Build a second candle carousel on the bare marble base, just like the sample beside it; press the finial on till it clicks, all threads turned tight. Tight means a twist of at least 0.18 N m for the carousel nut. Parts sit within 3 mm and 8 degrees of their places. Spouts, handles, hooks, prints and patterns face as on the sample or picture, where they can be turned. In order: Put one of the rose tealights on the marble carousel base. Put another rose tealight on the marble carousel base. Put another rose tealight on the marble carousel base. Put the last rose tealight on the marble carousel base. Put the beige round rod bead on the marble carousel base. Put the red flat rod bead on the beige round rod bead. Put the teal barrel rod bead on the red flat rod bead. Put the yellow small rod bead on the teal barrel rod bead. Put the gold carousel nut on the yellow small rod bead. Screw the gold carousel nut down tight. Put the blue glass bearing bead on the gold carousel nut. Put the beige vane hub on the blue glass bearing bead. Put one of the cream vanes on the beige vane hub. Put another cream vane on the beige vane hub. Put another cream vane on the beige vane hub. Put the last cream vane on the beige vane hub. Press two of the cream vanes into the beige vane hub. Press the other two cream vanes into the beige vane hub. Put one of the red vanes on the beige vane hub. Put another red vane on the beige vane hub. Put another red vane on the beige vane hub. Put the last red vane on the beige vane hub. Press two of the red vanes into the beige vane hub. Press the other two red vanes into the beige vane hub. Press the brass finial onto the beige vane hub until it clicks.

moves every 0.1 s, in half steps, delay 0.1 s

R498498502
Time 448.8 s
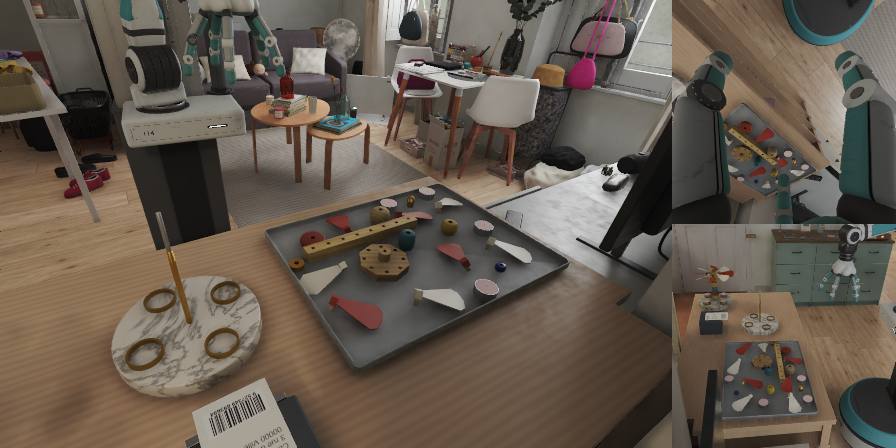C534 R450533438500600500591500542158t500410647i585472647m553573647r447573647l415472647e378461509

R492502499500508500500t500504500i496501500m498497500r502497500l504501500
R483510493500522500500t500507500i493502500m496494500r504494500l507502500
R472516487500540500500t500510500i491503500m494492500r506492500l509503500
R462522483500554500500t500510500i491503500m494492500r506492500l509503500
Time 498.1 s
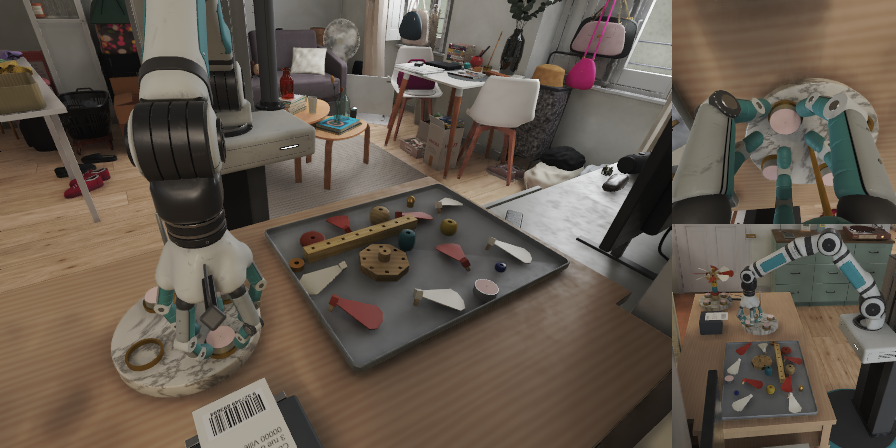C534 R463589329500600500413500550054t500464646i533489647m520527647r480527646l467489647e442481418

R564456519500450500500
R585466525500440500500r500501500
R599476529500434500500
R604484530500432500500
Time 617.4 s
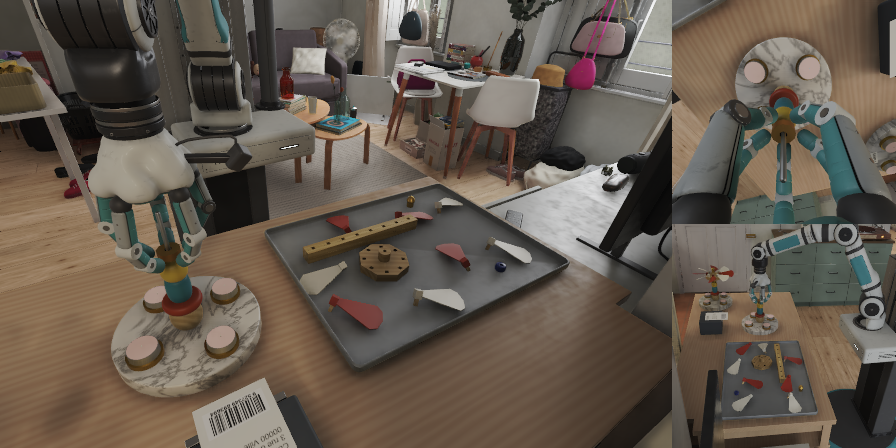C534 R449567336500600500435500424034t500475647i523492647m514520646r485520647l477493647e435472431

R498500502500396498500
R498498502500398500500
R500498502500398500500
R500498502500398500500
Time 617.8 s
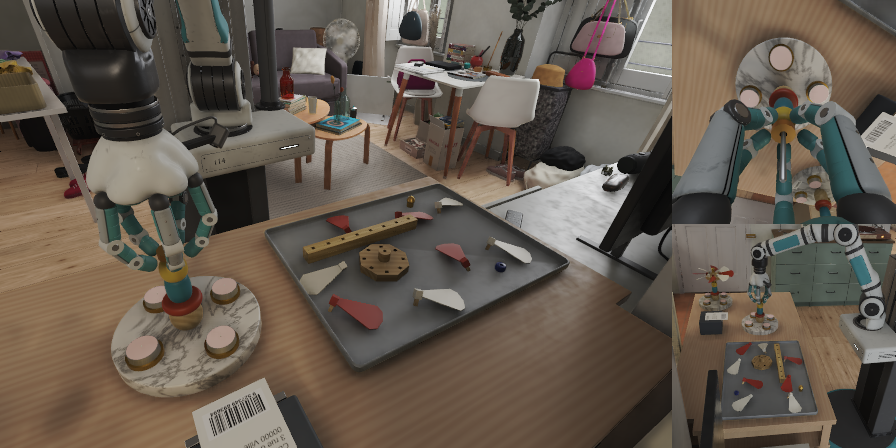C534 R449567336500600500508500400034t500475647i523492647m514520646r485520647l477493647e435472431

R498498502500398500500
R498498502500396500500
R500498502500396500500
R500498502500398500500
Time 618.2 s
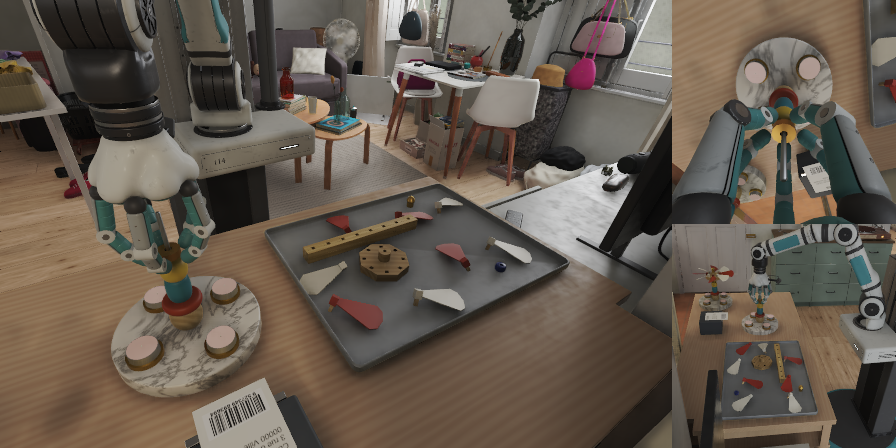C534 R449567336500600500577500436034t500475647i523492647m514520646r485520647l477493647e435472431

R500498502500398500500
R498498502500396500500
R498498502500396500500
R500498502500398500500
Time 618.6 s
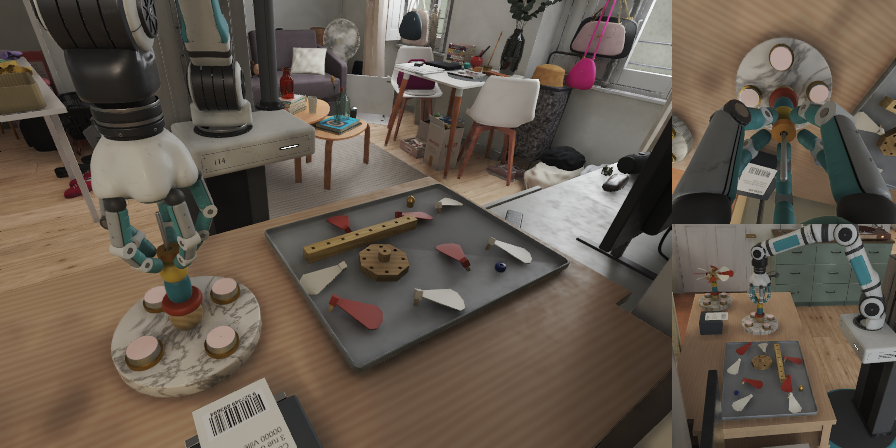C534 R449567336500600500598500519034t500475647i523492647m514520646r485520647l477493647e435472431

R500498502500398500500
R500498502500398500500
R498500502500398500500
R498500502500396498500
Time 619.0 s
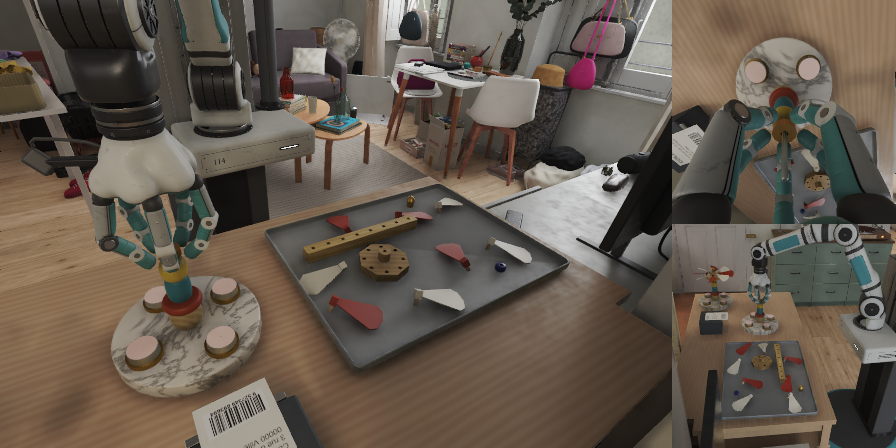C534 R449567336500600500557500582034t500475647i523492647m514520646r485520647l477493647e435472431

R498498502500404498500
R500498502500442500500
R500498502500480500500
hold
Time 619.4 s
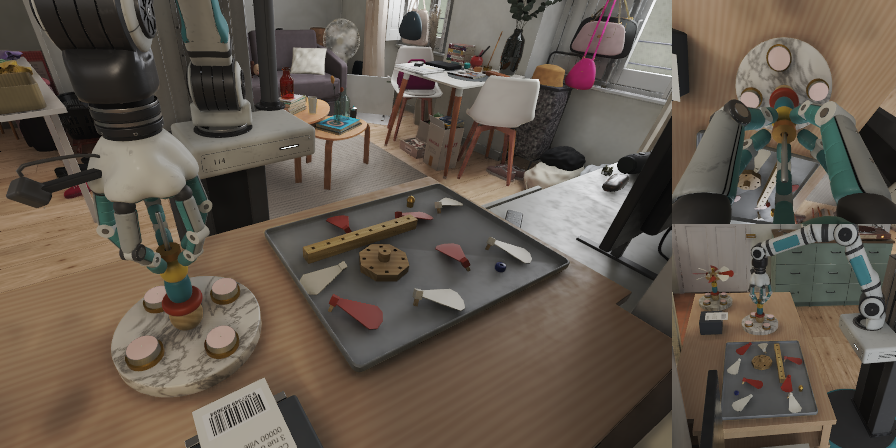C534 R449567336500600500505500600034t500475647i523492647m514520646r485520647l477493647e435472431

hold
Rt500502500i498501500m499499500r501498500l502500500
Rt500505500i495502500m497496500r503496500l505501500
Rt500505500r503496500
Rt500505500i495502500m497496500r503496500l506502500
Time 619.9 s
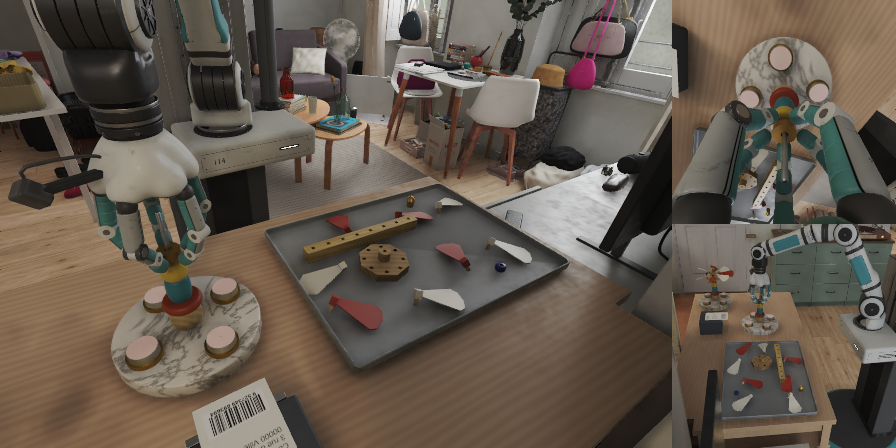C534 R449567336500600500504500600030t500477647i522493647m513519646r486519647l478493647e435472431

Rt500501500i496501500m497496500r503496500
Rt500504498i493502497m496495497r504494497l506502497
Rt500509494i487504492m493489492r508489492l512504492
Rt500514492i482506488m490485488r511485488l517506488
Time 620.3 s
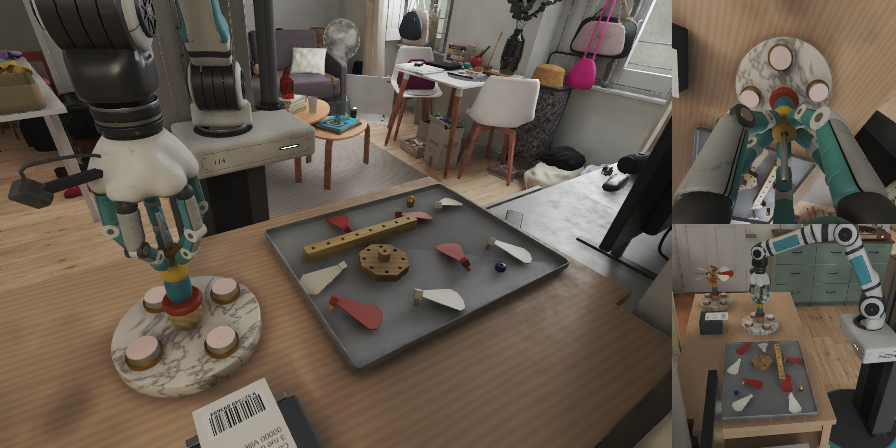C534 R449567336500600500504500600024t500480647i518494647m511516647r489515647l482494647e435472431

R500498500500506500500t500513493m490486490r510486489
R500496500500544500500t500512494i483506490l516505491
R498496502498578500500t500508496i488504493m494490494r506490494l510503494
R498496502498570500500r506489494l511503494
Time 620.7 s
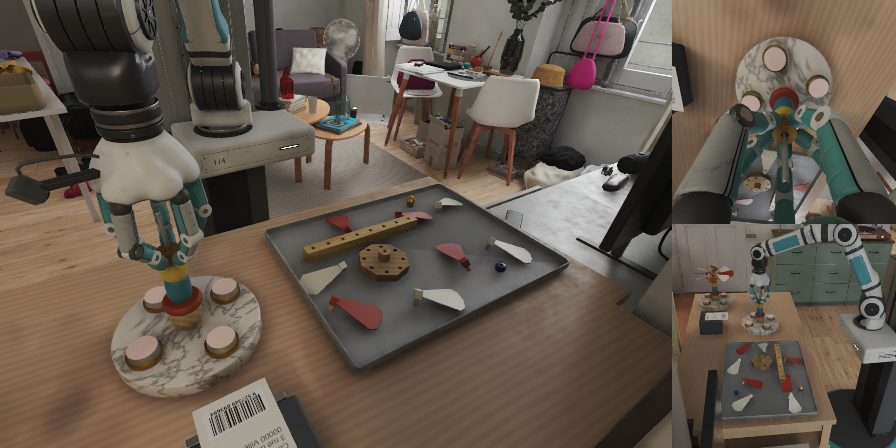C534 R449567336500600501526499596022t500481646i518494646m511516646r490515646l483494646e435472431

R500496502500548500500t500510495i486505492m492488493r507487493l513504493
R500496502500536500500i485506491m492487492r508487491l514505492
R500496502500534500500
R500496502500534500500
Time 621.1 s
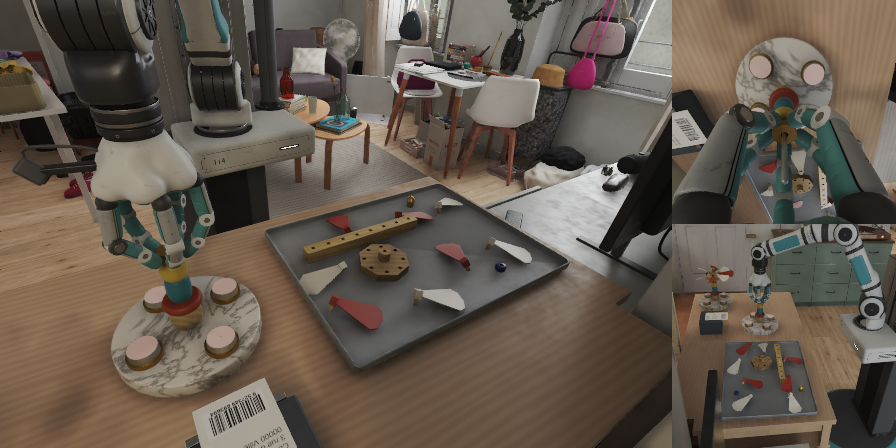C534 R449567336500600500560500580022t500481646i518494646m511516646r489515646l483494646e435472431

R500496502500538500500
R500496502500562500500
R500496502500588500500
R500496502500602500500t500512494i484506491r508486492l515505492
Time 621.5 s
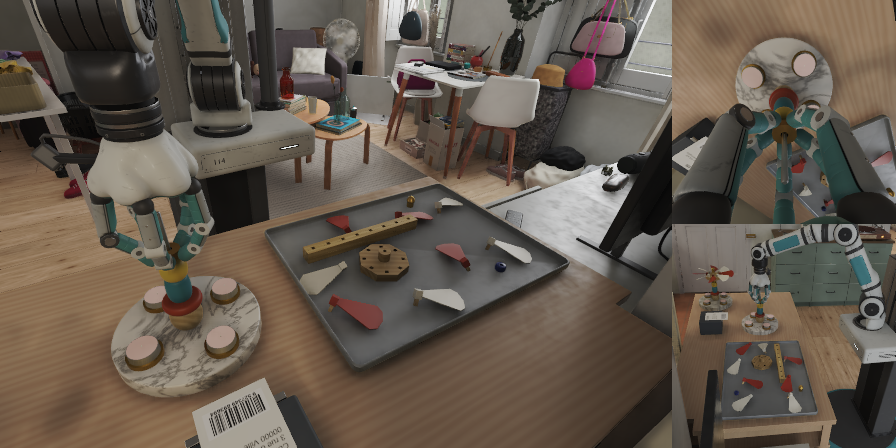C534 R449567336500600500591500541022t500481646i518494646m511515646r489515646l483494646e435472431

R500496502500604500500i483506490m491486491r509486491l515505491
R500496502500602500500
R500496502500602500500
R500496502500604500500
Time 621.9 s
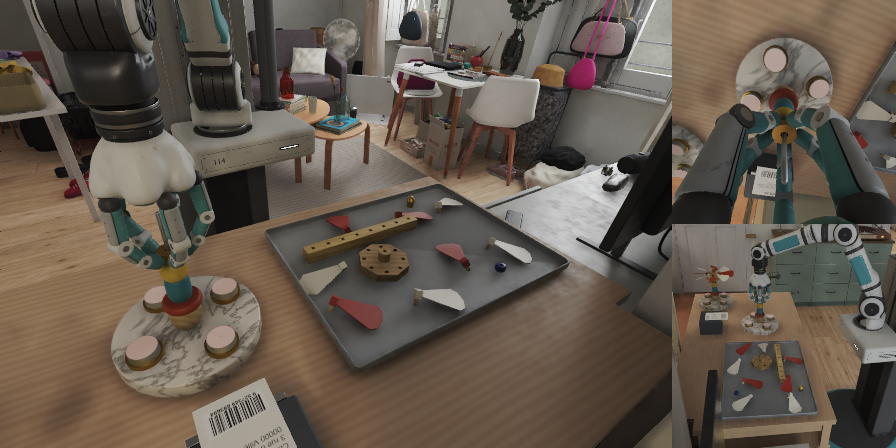C534 R449567336500600500596500474022t500481646i518494646m511515646r489515646l483494646e435472431

R500496502500604500500
R500496502500604500500
R500496502498604500500
R500496502498602500500
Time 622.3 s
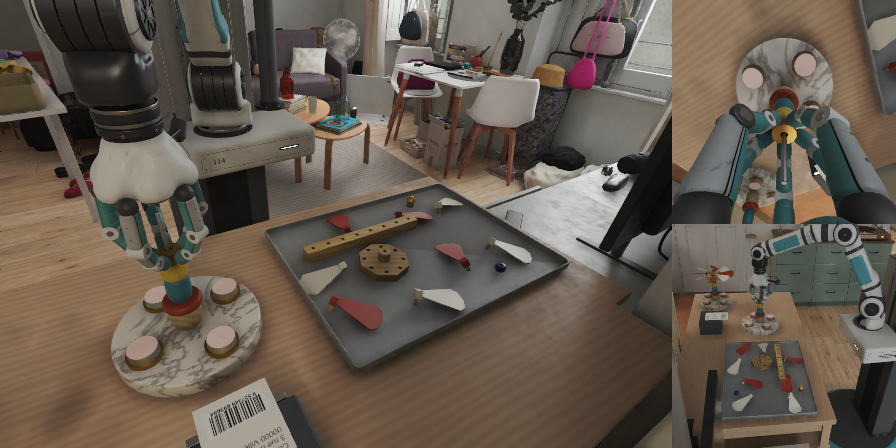C534 R449568336500600501549500413022t500481646i518494646m511515646r489515646l483494646e435472431

R500496500500602500500
R500496500500604500500
R500496500500604500500
R500496500500602500500t500513493i484507490m492486491r508486491
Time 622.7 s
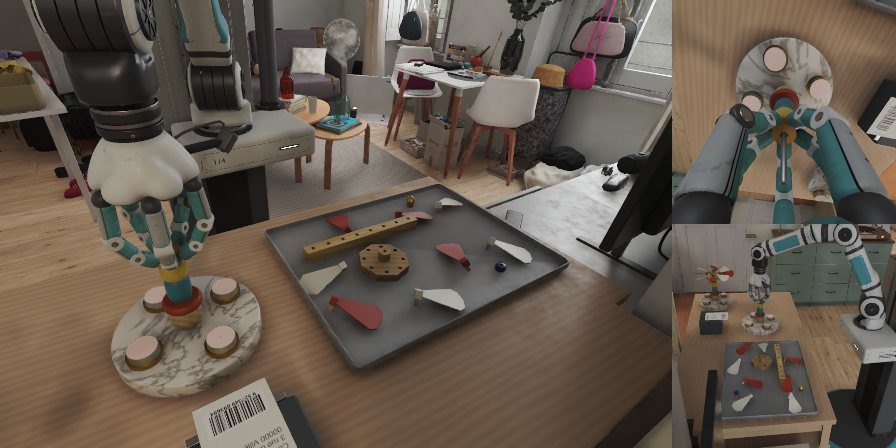C534 R449568336500600501463501407022t500481646i517494646m511515646r489515646l483494646e435472431

R500496500498602500500
R500496500498604500500
R500496500500604500500
R500496500500604500500
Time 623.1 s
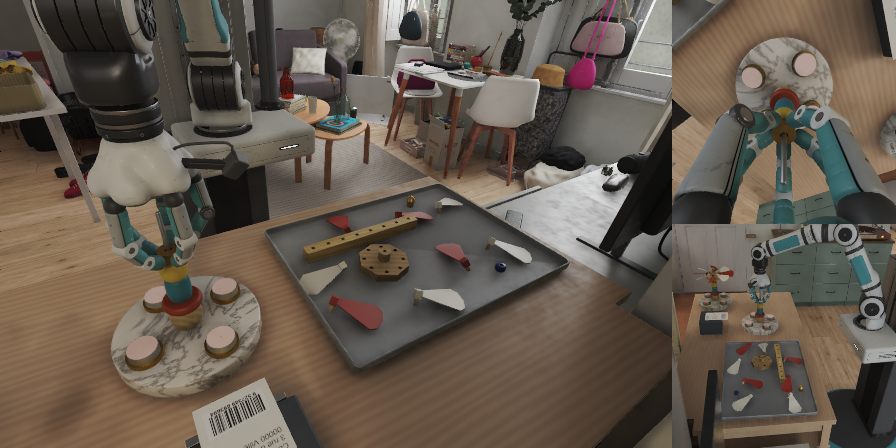C534 R449568336500600500413500451022t500481646i517494646m511515646r489515646l483494646e435472431

R500496500498602502500
R500496500498602502500
R500496500500604500500
R500496500500604500500
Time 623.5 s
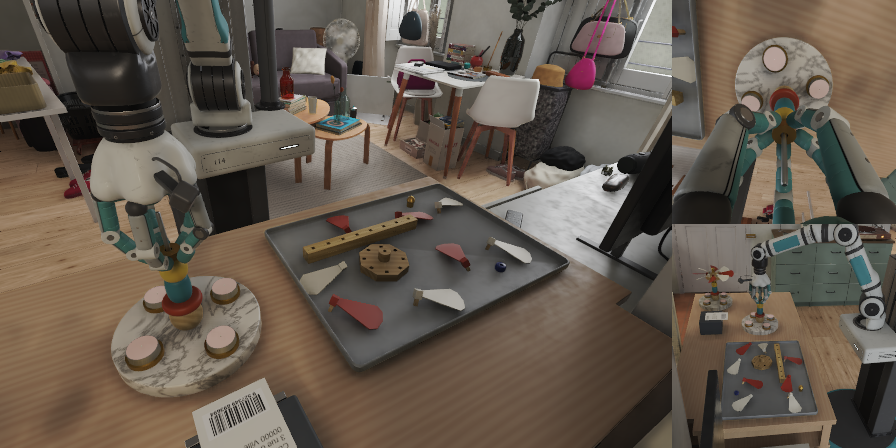C534 R449568336500600500404500527022t500481646i517495646m510516646r489515646l483494646e435472431

R500496502498604500500
R500496502498602500500m493484491r509485491
R500496502500596500500
R500496500500560500500
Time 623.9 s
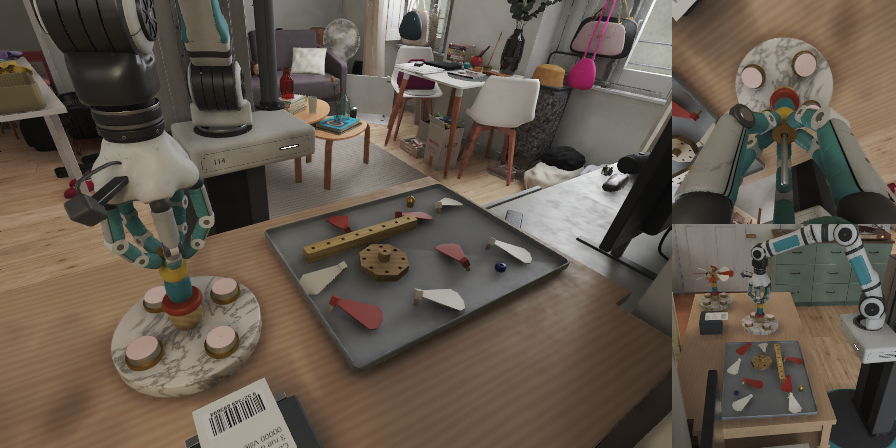C534 R449568336500600500451500587022t500481646i518495646m511516646r489515646l483494646e435472431

hold
hold
R500496502500500500500
hold
hold
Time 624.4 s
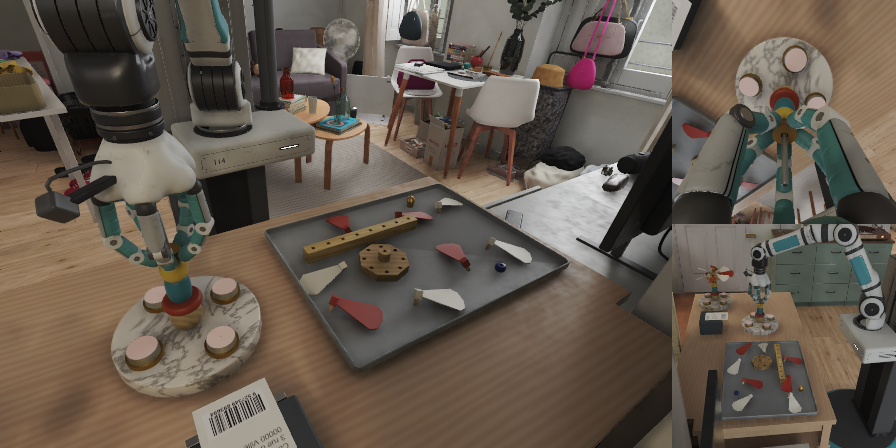C534 R449568336500600500467500594024t500480646i519494646m512516646r489516646l483494646e435472431

Rt500509495i487504493m494488493r506488493l512503494
Rt500503498i496502498m498496498r502496498l504501498
Rt500499500i501500500m501500500r500501500l499500500
hold
Rm500501500r499500500l499500500
Rt500499500i500500499r499500500
R498498502t500497499i502499499m501502499r498502499l497499499
Rm502502499
Rt500498500l498499500
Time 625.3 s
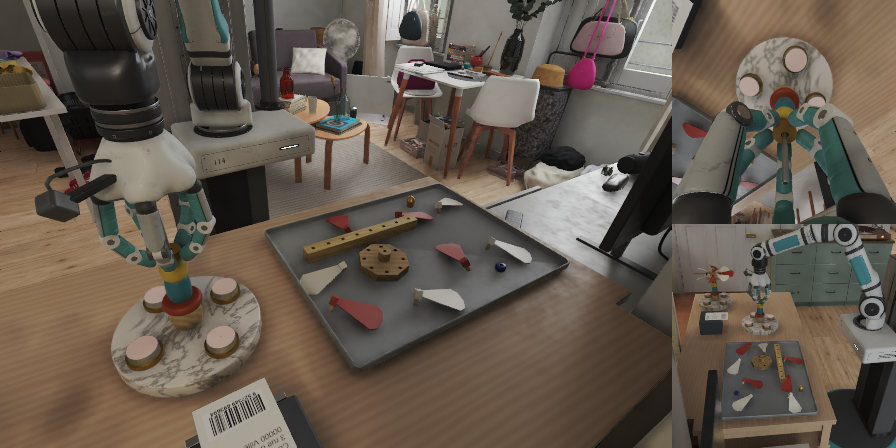C534 R449567336500600500467500594029t500478646i521494646m513518646r487518646l480494645e435472431

Rt500499501i502499501m501501501r499501501l498499501
R500498502500492500500t500499501r499501501l498499501
R500498502500456500500
R498498502500418500500
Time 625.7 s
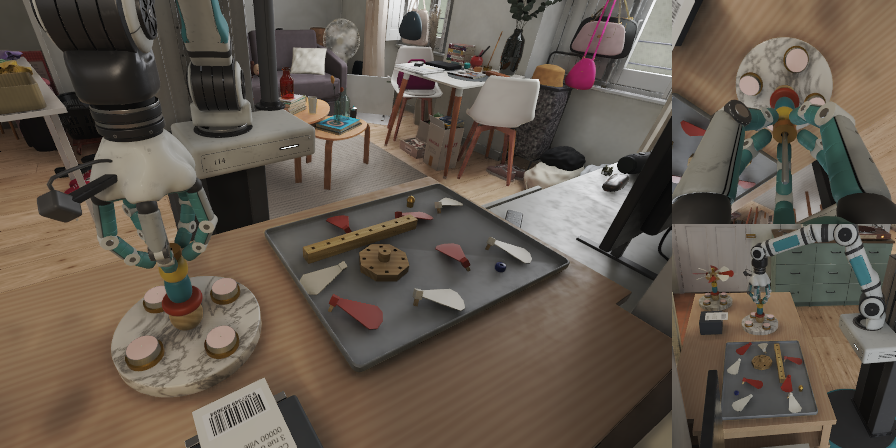C534 R449567336500600500460500592033t500476646i523493646m514520647r486520646l478493646e435472431

R498498502500400500500t500499500i501500500l499500500
R500498502500398500500m501500500
R500500502500398500500
R498500502500396498500
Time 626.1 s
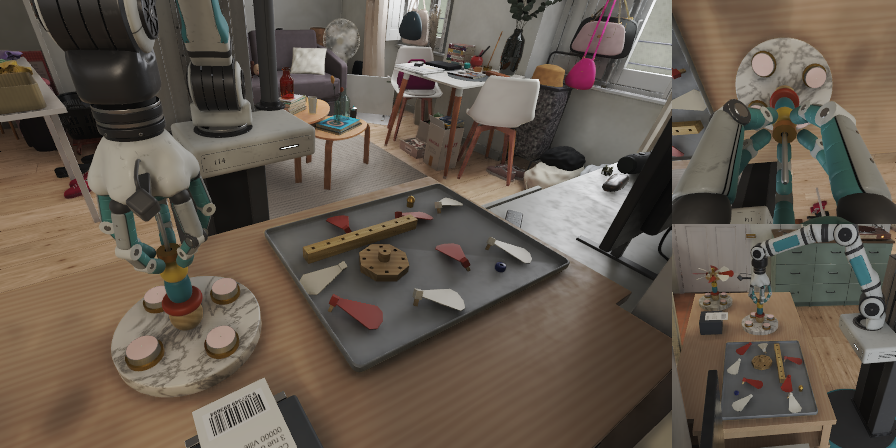C534 R449567336500600500409499541033t500475646i523493646m514520647r486520646l477492646e435472431

R498498502500396498500
R500498502500398500500
R500498502500398500500
R500498500500396500500
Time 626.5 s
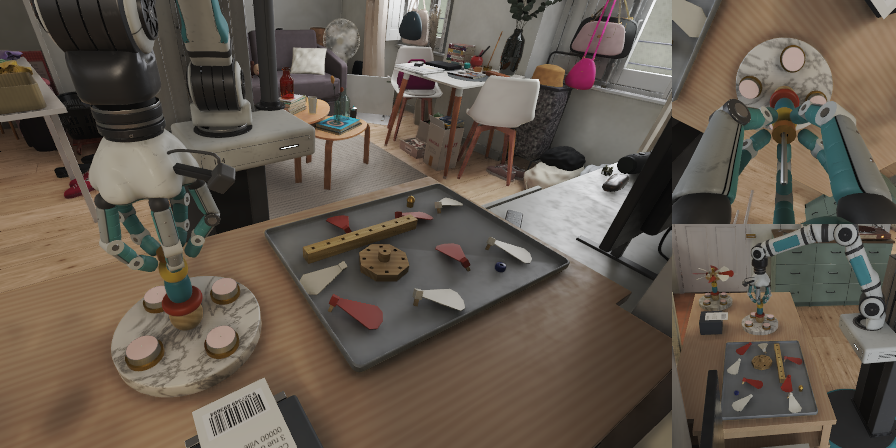C534 R449567336500600500407500464033t500475646i523493646m515520647r486520646l477492646e435472431

R498498500500396500500
R498498502500398500500
R498498502500398500500
R500498502500398500500
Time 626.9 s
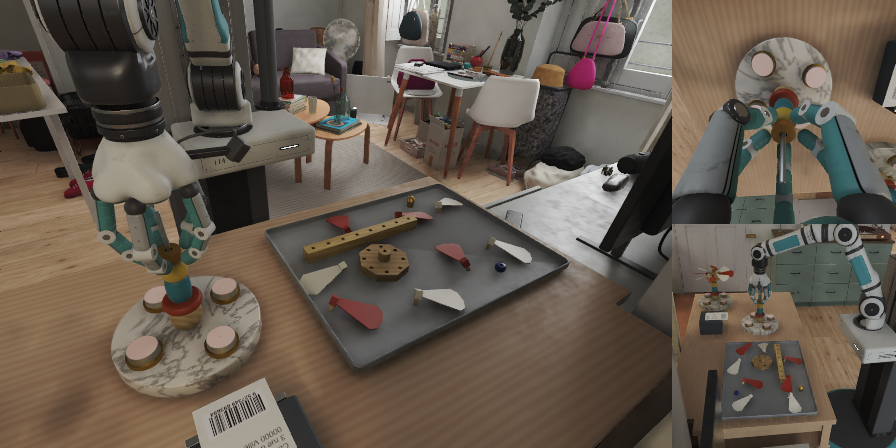C534 R449567336500600500460500408033t500475646i523493646m515520647r486520646l477492646e435472431

R500498502500398500500
R500498502500396500500
R498498502502396500500
R498498502502398500500
